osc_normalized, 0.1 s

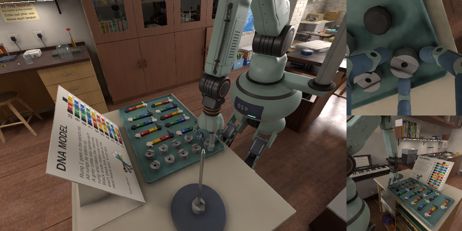R 351 11 26, 0 0 -100, -30 96 0, 44, tips 0 -30 147, 26 15 147, -26 15 146. Base. Camera 754 290 520, -51 -62 -60, -75 66 -5

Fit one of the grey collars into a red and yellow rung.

[0.000, 0.000, 0.000, 0.000, 0.000, 0.000, 0.52, 0.000, 0.000, 0.000, 0.000, 0.000, 0.000, 0.000, 0.000, 0.000, 0.000, 0.000, 0.000]
